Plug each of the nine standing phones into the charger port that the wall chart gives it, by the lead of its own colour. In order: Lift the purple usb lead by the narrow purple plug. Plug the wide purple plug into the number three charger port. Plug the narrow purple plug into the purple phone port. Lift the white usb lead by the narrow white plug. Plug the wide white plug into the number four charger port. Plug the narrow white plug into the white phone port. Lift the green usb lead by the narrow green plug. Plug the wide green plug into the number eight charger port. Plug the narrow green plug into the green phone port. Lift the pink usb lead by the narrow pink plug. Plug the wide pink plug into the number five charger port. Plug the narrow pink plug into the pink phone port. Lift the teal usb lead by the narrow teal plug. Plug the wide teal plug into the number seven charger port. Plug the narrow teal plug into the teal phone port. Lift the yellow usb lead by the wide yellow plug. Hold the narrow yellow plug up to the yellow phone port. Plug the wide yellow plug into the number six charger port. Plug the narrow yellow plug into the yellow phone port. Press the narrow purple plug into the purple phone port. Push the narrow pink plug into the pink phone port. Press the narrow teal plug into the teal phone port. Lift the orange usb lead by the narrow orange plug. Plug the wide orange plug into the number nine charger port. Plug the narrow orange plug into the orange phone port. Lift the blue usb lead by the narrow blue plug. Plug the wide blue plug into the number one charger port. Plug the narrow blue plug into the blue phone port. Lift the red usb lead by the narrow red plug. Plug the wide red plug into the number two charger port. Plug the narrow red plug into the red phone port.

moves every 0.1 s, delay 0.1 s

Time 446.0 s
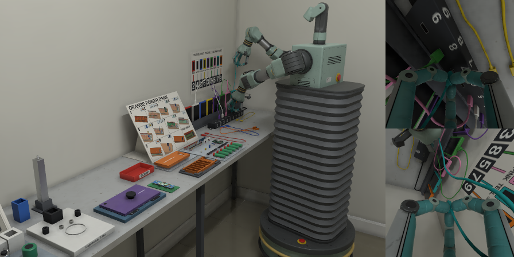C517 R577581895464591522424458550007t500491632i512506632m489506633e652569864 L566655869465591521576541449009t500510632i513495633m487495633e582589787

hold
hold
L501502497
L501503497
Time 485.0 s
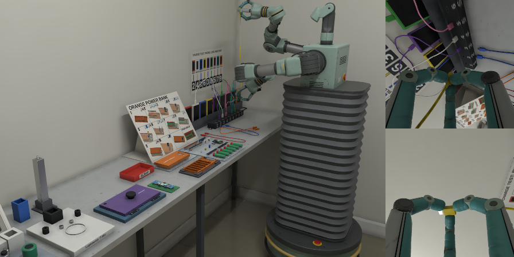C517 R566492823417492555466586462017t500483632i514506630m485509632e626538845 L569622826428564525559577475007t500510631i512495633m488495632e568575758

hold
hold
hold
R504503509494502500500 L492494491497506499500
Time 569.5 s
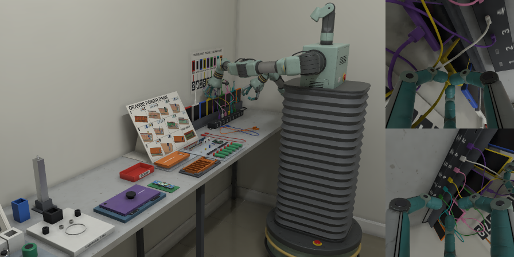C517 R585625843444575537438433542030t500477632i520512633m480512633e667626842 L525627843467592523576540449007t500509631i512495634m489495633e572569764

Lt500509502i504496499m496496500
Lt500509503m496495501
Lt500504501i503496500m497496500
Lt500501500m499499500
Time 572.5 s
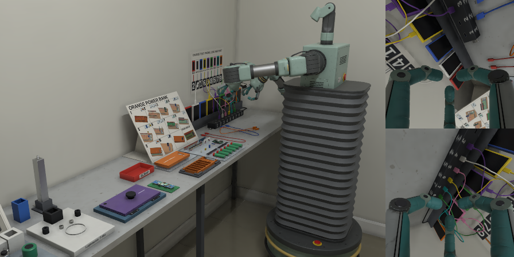C517 R585625843444575537438433542030t500477632i520512633m480512633e667625843 L541614799441571539559571461027t500521633i519489632m481489633e548569712

hold
R491494502499500497500i499499499m502499499 L500499497
R478489504497500494500t500503498i495497497m505497497 L499499495
R459482507494500490500t500501500i498499499m503498499 L496499491
R446480509491500487500t500504498i494497497m505497497 L493499488
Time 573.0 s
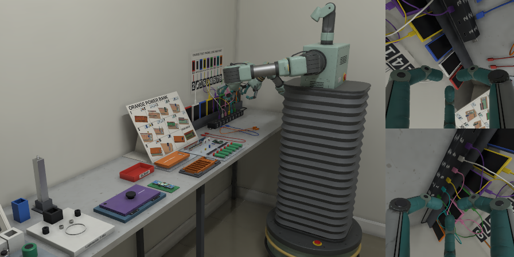C517 R578622845449579534434439544025t500479631i518510631m483510631e659621842 L540614798441571539559571461027t500521633i519489632m481489633e548569711

R439480512490500486500t500499501i501501502m498501502 L491498485
R438483515491500486500i502501502 L491498485
R442488518493499489500 L495498489
R447493521495499493500
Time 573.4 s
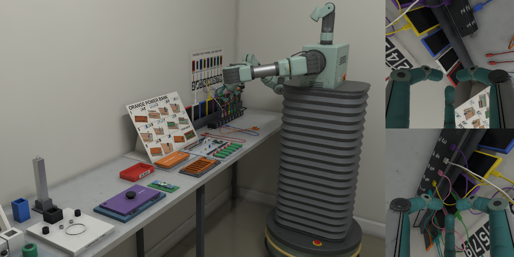C517 R556617850464590525425456550027t500478632i518511632m482511633e637602840 L537614793441571539559571461027t500521633i519489632m481489633e547569705

R458501521
R468508520
R479511516
R487511511
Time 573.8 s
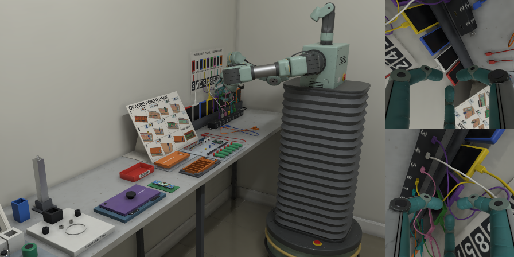C517 R543619856467592522423460551027t500478632i519511633m481511633e629591839 L537614793441571539559571461027t500521633i519489632m481489633e547569704

R494507506
hold
R501499501
hold
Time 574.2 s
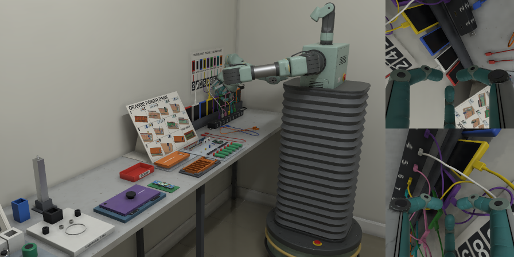C517 R541621858466591522424459550027t500478632i519511633m481511633e628590839 L537614793441571539559571461027t500521633i519489632m481489633e547569704

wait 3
R503499500
R504499500
hold
R503498500
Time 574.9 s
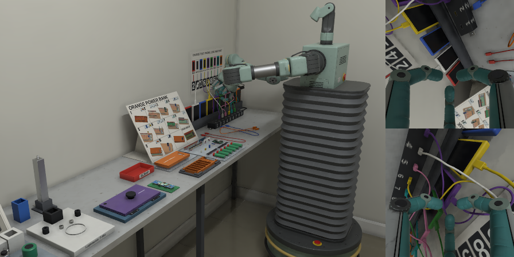C517 R542621858466591522424459550027t500478632i519511633m481511633e628591839 L537614793441571539559571461027t500521633i519489632m481489633e547569704

hold
hold
R498499501t500502500i498499499m502499499
R494500503t500505498i494497497m506497497
R491501504500500499500t500502500i497499499m503498499
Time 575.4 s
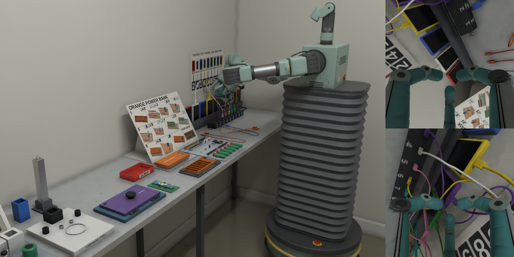C517 R541622859466591522424459550024t500480632i517510632m483510632e628590839 L537614793441571539559571461027t500521633i519489632m481489633e547569704

R490501505t500504498i495497497m506497497
R490502504499500499500t500499502i502501502m498501502
R491501504t500499501
Rm496502502
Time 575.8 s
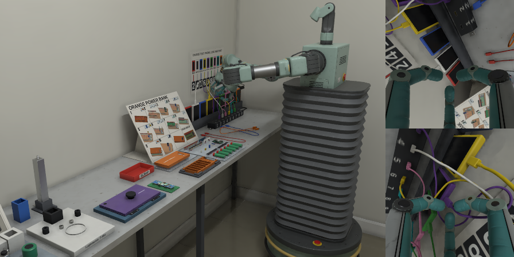C517 R536623861467592522423461551020t500481632i516509632m485509632e624584837 L537614793441571539559571461027t500521633i519489632m481489633e547569704

R499498501500500500500
hold
Rt500505500i496498500m504498500
hold
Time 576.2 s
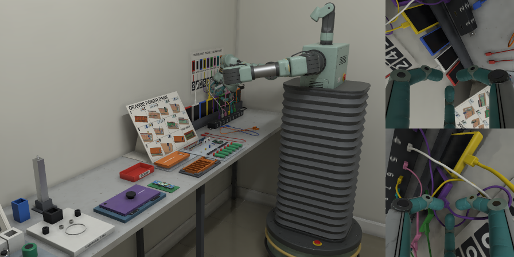C517 R536623861468592522423461551022t500481633i517510633m483510633e623583836 L537614793441571539559571461027t500521633i519489632m481489633e547569704

Rt500505500i496497500m504497500
Rt500504500i496497500m505497500
Rt500504500i496497500m504497500
Rt500499500i495498500m505497500
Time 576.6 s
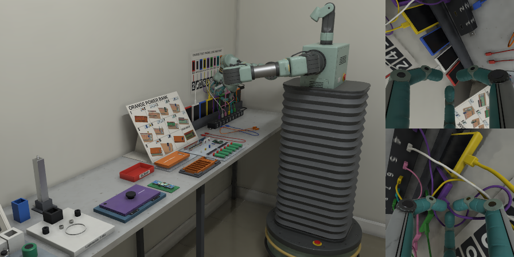C517 R536623861468592522423461551010t500487633i512506633m489506633e623583836 L537614793441571539559571461027t500521633i519489632m481489633e547569704

Ri495498500m505497500
Ri495497500m505497500
Ri495497500m505497500
Ri495497499m501500499
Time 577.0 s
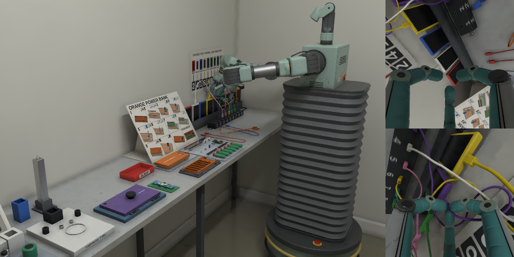C517 R535623861467592522423461551005t500485633i508504634m492503634e623583836 L537614793441571539559571461027t500521633i519489632m481489633e547569704

Ri496499499
Rt500503498i495498496m505498496
Rt500506497i492496494m510496494
Rt500508495i489494490m514494490
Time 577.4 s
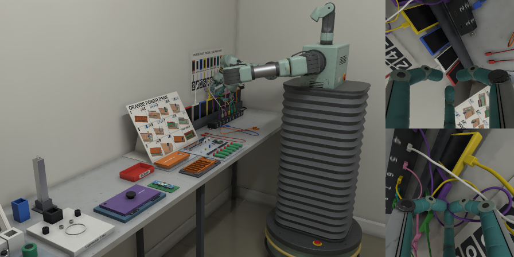C517 R535623861468592522423461551003t500487631i507503633m492502633e623583836 L537614793441571539559571461027t500521633i519489632m481489633e547569704

Rt500506497i490495492m512495492
Rt500503499i493498496m508497496
Rt500502500i495499497m506498497
Rt500502499
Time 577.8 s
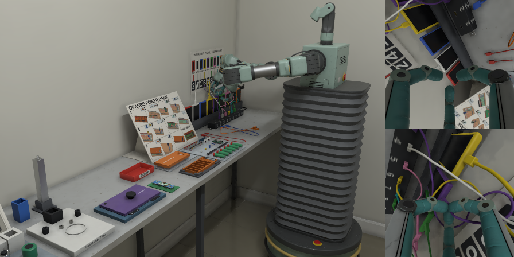C517 R536623861468592522423461551002t500488632i507502633m493502633e623583836 L537614793441571539559571461027t500521633i519489632m481489633e547569704

Ri494498496m507498496
L502499501
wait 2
R503499500
R504500501
R504500502
R505501503
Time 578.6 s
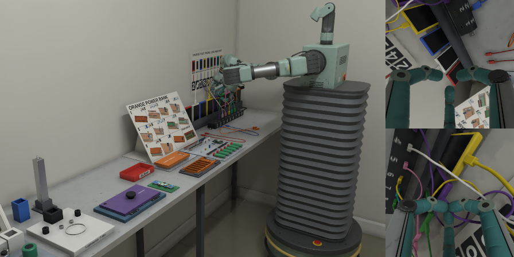C517 R536623861467592522423461551002t500488631i507502633m493502633e623583836 L537614793441571539559571461027t500521633i519489632m481489633e547569705

R504503502
R504506502
R504508501
R504510501t500502499i493497495m508497495
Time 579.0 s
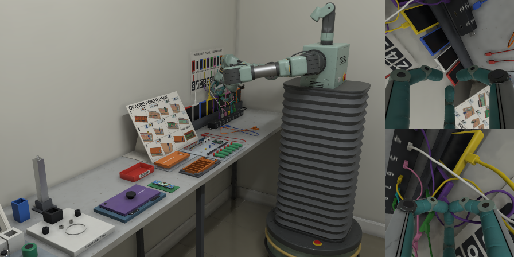C517 R536623861467592522423461551002t500488631i507503632m493503633e624583837 L537614793441571539559571461027t500521633i519489632m481489633e547569705

R504512501
R503512501t500503499i491496495m509496495
R504513501i490496494m510495494
R504514501
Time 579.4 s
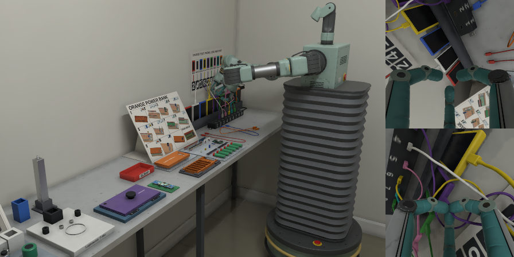C517 R536624861467592522423460550001t500489630i507503632m493503632e624584837 L537614793441571539559571461027t500521633i519489632m481489633e547569705

Rt500504499i489495494m511494493
Ri489494493m512494493
Rt500505499i488494493 L500499501
R502513500m513493492
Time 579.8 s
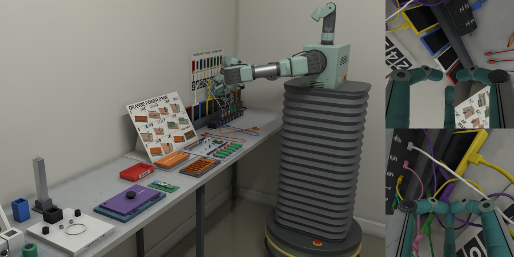C517 R537624862467592522423460550001t500490629i506504631m493504632e624584837 L537614793441571539559571461027t500521633i519489632m481489633e547570705

hold
hold
R502508500
R502504500
R502502500
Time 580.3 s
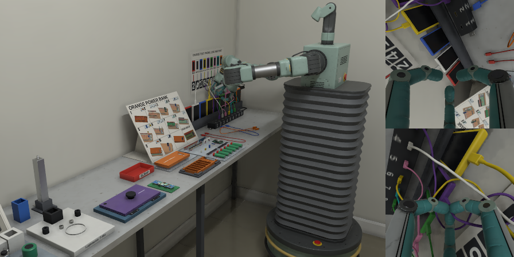C517 R537624862467592522423460551001t500490629i506504631m493504632e624584837 L537614793441571539559571461027t500521633i519489632m481489633e547570705

R502500499m512493492
R503500499t500502499i493496495m508496494
Rt500496501i503502499m498502499
Rt500493501i509506500m492506500
